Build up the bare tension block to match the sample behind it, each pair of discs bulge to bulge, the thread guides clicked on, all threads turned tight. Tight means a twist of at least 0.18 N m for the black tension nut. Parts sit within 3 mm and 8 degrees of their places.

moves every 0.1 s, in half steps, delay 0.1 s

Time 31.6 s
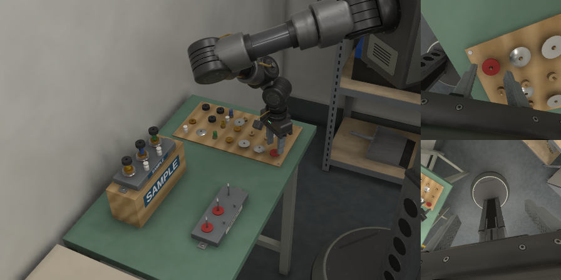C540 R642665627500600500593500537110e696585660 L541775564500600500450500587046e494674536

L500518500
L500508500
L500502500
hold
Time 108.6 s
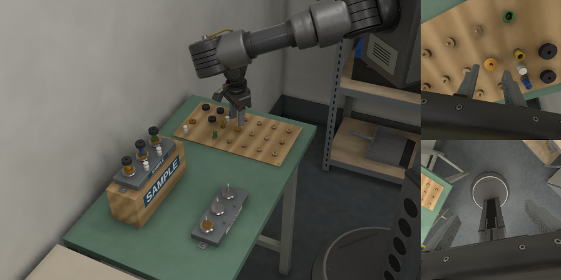C540 R642665627500600500593500537110e696585660 L512771597501600500453500588039e494675545

hold
L500510500
L500522500
L501534497
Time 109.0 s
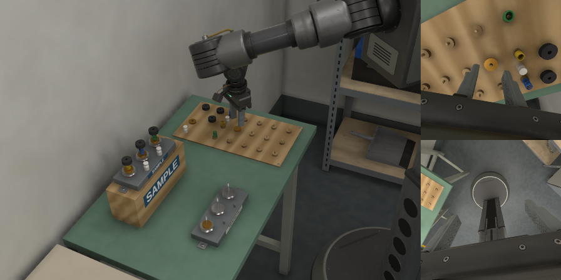C540 R643665627500600500593500537110e696585660 L512772597500600500453500588039e494676545

L501534497
L500528500
L500518500
L500510500
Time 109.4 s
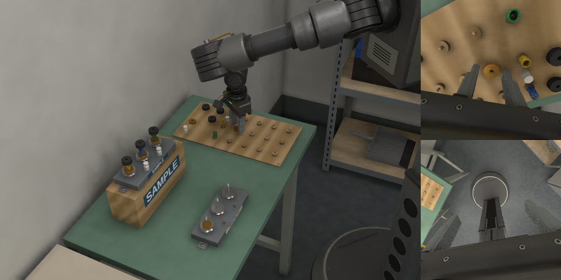C540 R642665627500600500593500537110e696585660 L512778597500600501453500588039e496679546

hold
hold
L502500499500500500482
hold
hold
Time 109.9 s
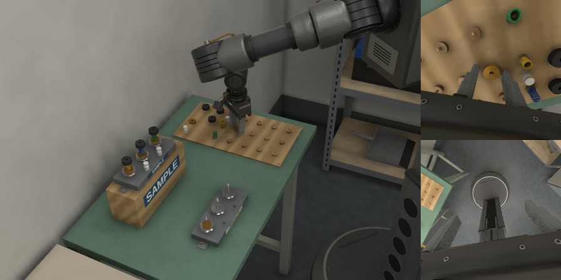C540 R642665627500600500593500537110e696585660 L512779597500600500453500588039e496680546

hold
hold
hold
L500498500500500500494
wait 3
L500482500
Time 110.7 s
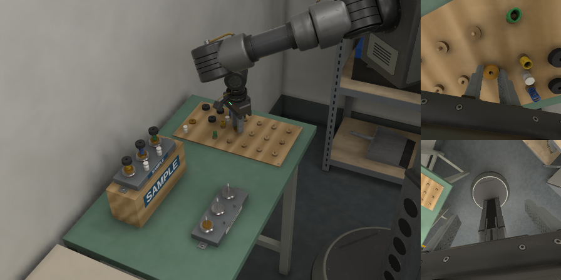C540 R643665627500600500593500537110e696585660 L512779597500600500453500588025e496680546

L499458498
L499428492
L496410477
L491416447
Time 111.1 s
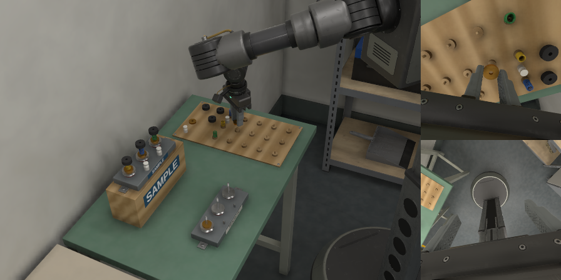C540 R642665627500600500593500537110e696585660 L512769596500600501453499588025e494676544

L484436417
L480462397
L478478389
L478490385
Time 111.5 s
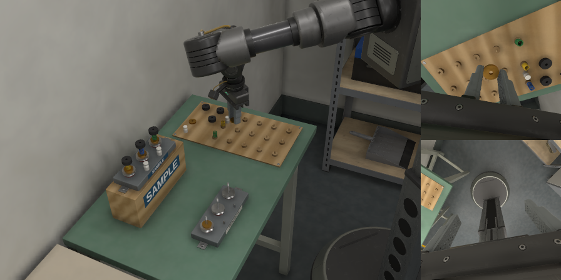C540 R643665627500600500593500537110e696585660 L509758579500600501453500588025e492664529

L478496385
L478500385
L478500385
L478500385e528436426
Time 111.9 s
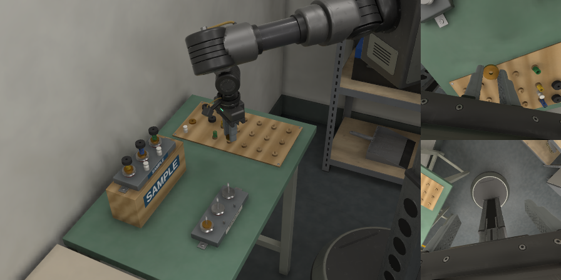C540 R643665627500600500593500537110e696585660 L505757556500600500453500588025e495651511

L478498385e531440438
L477498387e532442444
L478500383
L477500387
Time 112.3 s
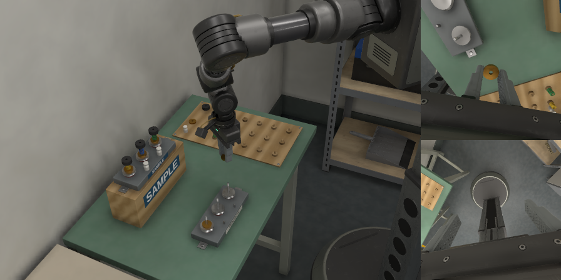C540 R642665627500600500593500537110e696585660 L501757533500600500453500588025e501639498

L479504386
L478506389
L479512395
L484516417
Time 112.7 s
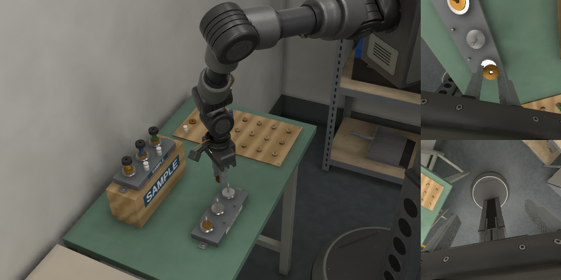C540 R643665627500600500593500537110e696585660 L496758511500600501453500588025e506630491

L490520445
L496514476
hold
hold
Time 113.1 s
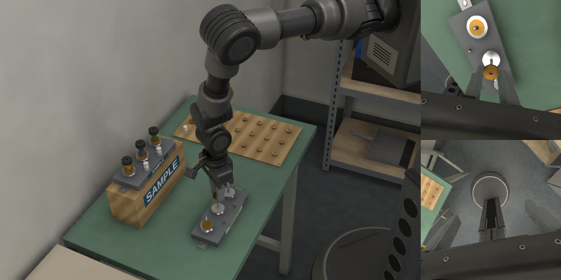C540 R642665627500600500593500537110e696585660 L495761500501600501453500588025e506631491

hold
hold
L500506500
L501512502
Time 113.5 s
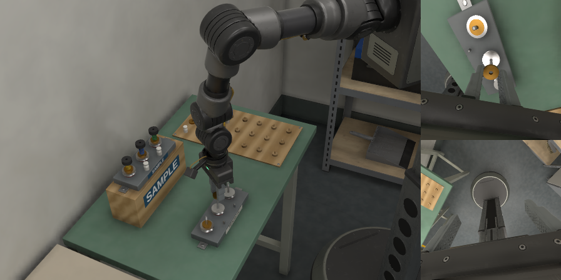C540 R643665627500600500593500537110e696585660 L495761501500600500453500588025e506631491

L501516502
L503518501
L502532499
L500546500
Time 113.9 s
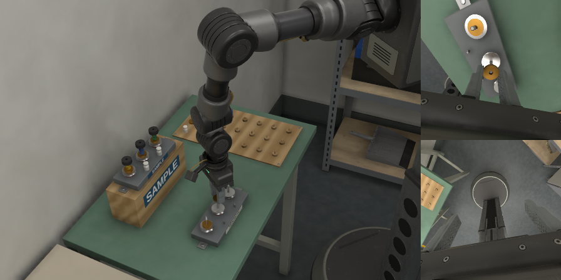C540 R642665627500600500593500537110e696585660 L495765501500600500453500588025e505633492

L500546500
L500536500
L500518500
L502506499
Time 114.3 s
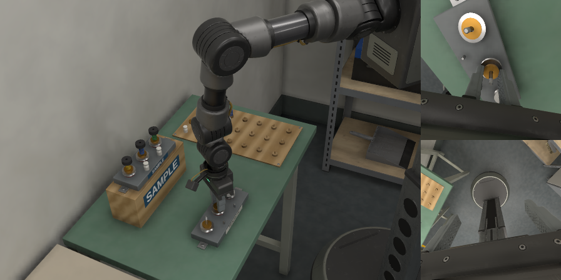C540 R642665627500600500593500537110e696585660 L495773501501600500453500588024e502640496

hold
hold
hold
L500500500500500500510
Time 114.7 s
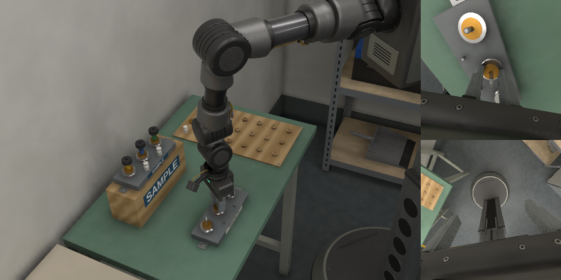C540 R643665627500600500593500537110e696585660 L495773501500600500453500588024e502641496

hold
hold
hold
L501490502e509492485
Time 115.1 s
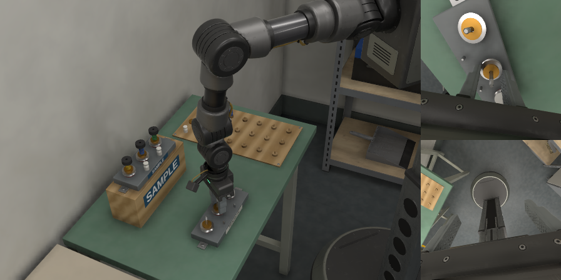C540 R642665627500600500593500537110e696585660 L495774501500600500453500588034e502641496

L500472500e514476478
L501448506
L499424513
L499426542
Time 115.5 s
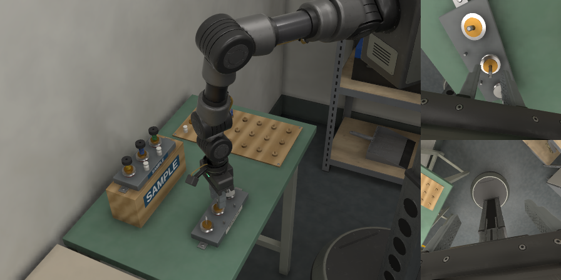C540 R642665627500600500593500537110e696585660 L495767502500600501453500588034e504637493

L497450576
L497476605500500500505
L494492617
L492498618
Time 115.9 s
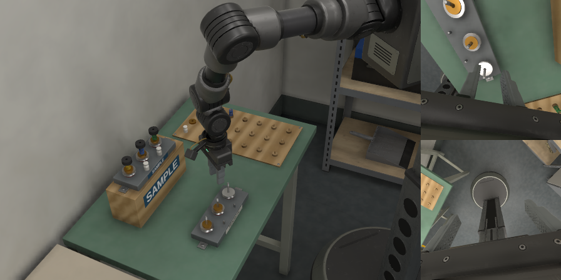C540 R643665627500600500593500537110e696585660 L494757517500600500453499588039e506631491

L493500615
L495498614
L494498613
L490500614
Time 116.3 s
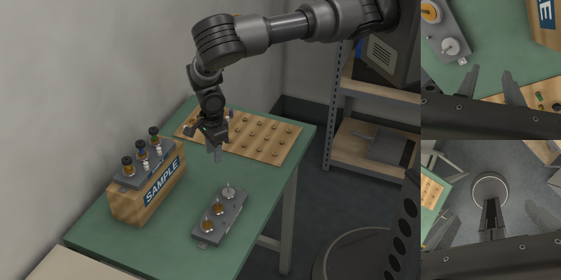C540 R642665627500600500593500537110e696585660 L492757540500600501453500588039e501639499

L485502612
L480502612
L475500610
L471500610
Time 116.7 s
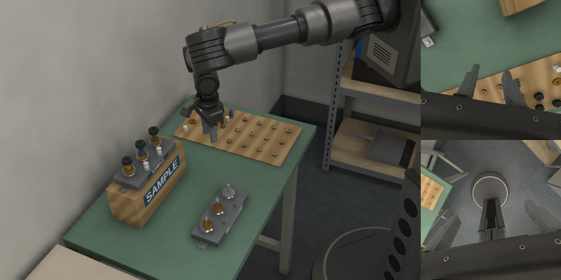C540 R642665627500600500593500537110e696585660 L489757562500600501453500588039e495651511

L469498611
L468500609e489546597
L466502610e492536604
L465508606e499532604
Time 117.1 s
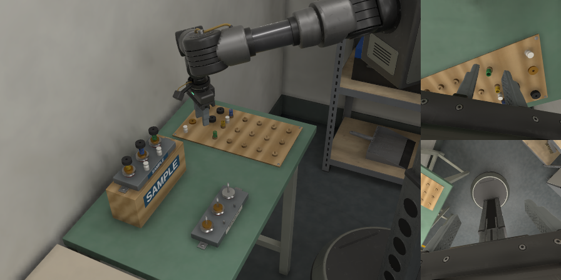C540 R643665627500600500593500537110e696585660 L482757584501600500453500588039e492662528

L465516606
L467530601
L471548590
L478558567
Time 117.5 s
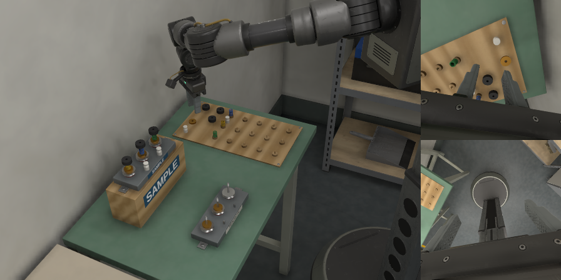C540 R642665627500600500593500537110e696585660 L475761605501600500453500588039e493669550

L487556539
L493540514
hold
hold
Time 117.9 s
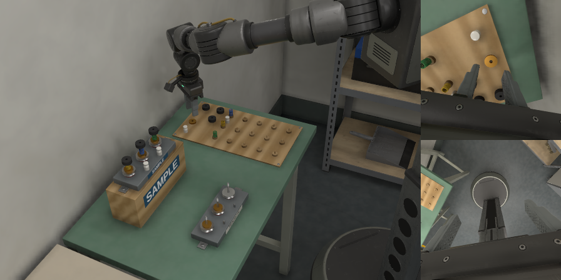C540 R642665628500600500593500537110e696585660 L473771613501600500453500588039e497676563

L499500498
hold
L500504500
L500512500
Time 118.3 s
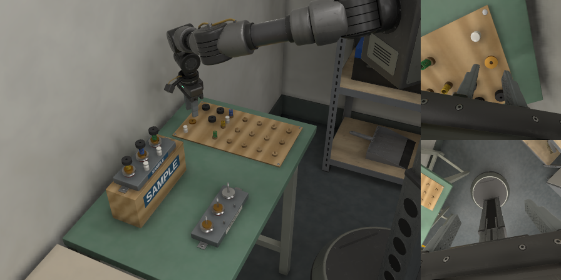C540 R643665627500600500593500537110e696585660 L473771612500600500453500588039e497676563

L499526498
L501538497
L502544499
L502538499
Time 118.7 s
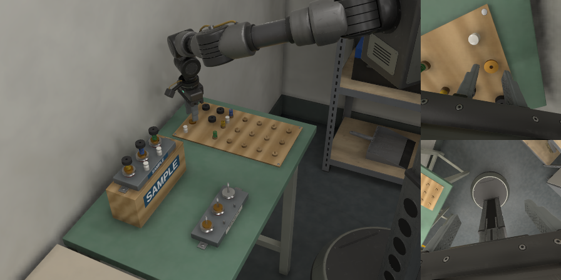C540 R643665627500600500593500537110e696585660 L473777612500600500453500588039e498678565

L500524500
L500510500
hold
L500500500
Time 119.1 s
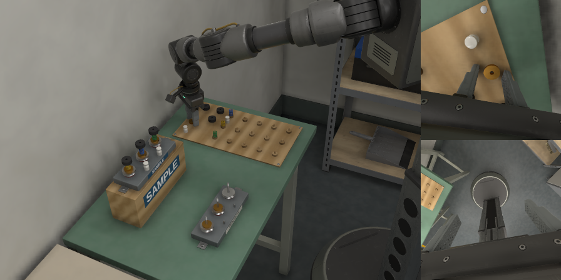C540 R642665627500600500593500537110e696585660 L473781612500600500453500588039e500682567

L500500500500500500482
hold
hold
hold
hold
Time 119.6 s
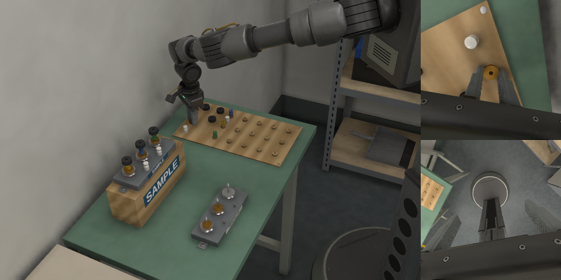C540 R642665627500600500593500537110e696585660 L473781612500600500453500588025e500682567

hold
L500478500500500500496
L502454499
L501422493
L507406481
